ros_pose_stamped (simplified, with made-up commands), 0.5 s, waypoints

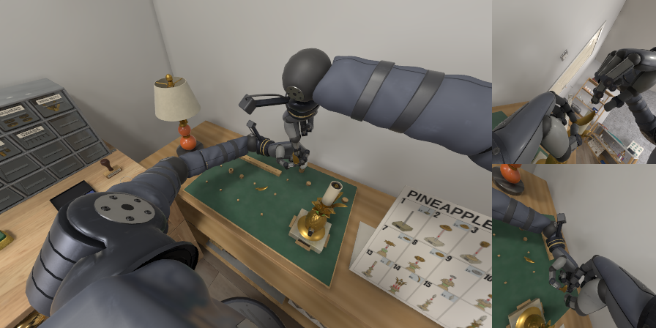R 478 176 313, 5 -29 -96, 79 59 -13, 11, tips 15 28 124, 16 65 125, 6 43 73, -10 40 65, -21 39 59. L 492 154 242, -64 -77 -1, -72 60 -34, 0, tips 18 -35 106, 20 -53 108, 7 -43 68, -10 -41 61, -22 -40 55. Base. Camera 113 51 612, 55 44 -71, 63 -78 0
right_pose: {position: {x: 0.4776, y: 0.1762, z: 0.3134}, orientation: {x: 0.435, y: 0.888, z: -0.118, w: 0.087}}
right_gripper: {position: 0.0113}
right_thumb: {thumb_x: 0.0154, thumb_y: 0.0282, thumb_z: 0.1241}
right_index: {index_x: 0.0156, index_y: 0.0654, index_z: 0.1252}
right_middle: {middle_x: 0.0063, middle_y: 0.0434, middle_z: 0.0730}
right_ring: {ring_x: -0.0097, ring_y: 0.0405, ring_z: 0.0650}
right_little: {little_x: -0.0214, little_y: 0.0393, little_z: 0.0586}
left_pose: {position: {x: 0.4916, y: 0.1535, z: 0.2418}, orientation: {x: 0.188, y: -0.687, z: 0.405, w: 0.573}}
left_gripper: {position: 0.0000}
left_thumb: {thumb_x: 0.0177, thumb_y: -0.0353, thumb_z: 0.1058}
left_index: {index_x: 0.0197, index_y: -0.0530, index_z: 0.1080}
left_middle: {middle_x: 0.0068, middle_y: -0.0435, middle_z: 0.0684}
left_ring: {ring_x: -0.0098, ring_y: -0.0411, ring_z: 0.0611}
left_little: {little_x: -0.0217, little_y: -0.0403, little_z: 0.0553}
base: {forward: 0.0000, left: 0.0000, turn_left: 0.000}

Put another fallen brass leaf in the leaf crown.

right_pose: {position: {x: 0.4794, y: 0.1784, z: 0.2995}, orientation: {x: 0.457, y: 0.875, z: -0.145, w: 0.069}}
right_gripper: {position: 0.0107}
right_index: {index_x: 0.0151, index_y: 0.0645, index_z: 0.1253}
right_middle: {middle_x: 0.0065, middle_y: 0.0430, middle_z: 0.0733}
right_ring: {ring_x: -0.0098, ring_y: 0.0406, ring_z: 0.0651}
right_little: {little_x: -0.0209, little_y: 0.0390, little_z: 0.0588}
left_pose: {position: {x: 0.4917, y: 0.1536, z: 0.2418}, orientation: {x: 0.188, y: -0.687, z: 0.405, w: 0.573}}
left_thumb: {thumb_x: 0.0181, thumb_y: -0.0370, thumb_z: 0.1053}
left_index: {index_x: 0.0199, index_y: -0.0511, index_z: 0.1070}
left_middle: {middle_x: 0.0067, middle_y: -0.0434, middle_z: 0.0690}
left_ring: {ring_x: -0.0099, ring_y: -0.0412, ring_z: 0.0609}
left_little: {little_x: -0.0214, little_y: -0.0403, little_z: 0.0552}
